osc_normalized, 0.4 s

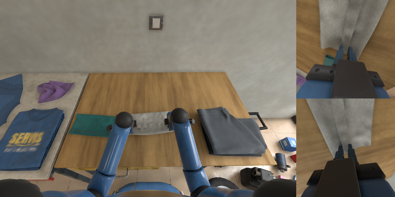R 477 -130 823, 32 3 -95, 94 10 32, 17. L 458 108 823, 32 2 -95, -94 -10 -32, 18. Base. Head 0 52. Camera 106 0 1541, 62 0 -78, 0 -100 0

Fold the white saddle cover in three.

[-0.020, -0.002, -0.004, 0.002, 0.036, 0.001, 0.62, -0.019, 0.000, -0.006, 0.004, 0.033, 0.000, 0.62, 0.000, 0.000, 0.000, 0.000, 0.000]
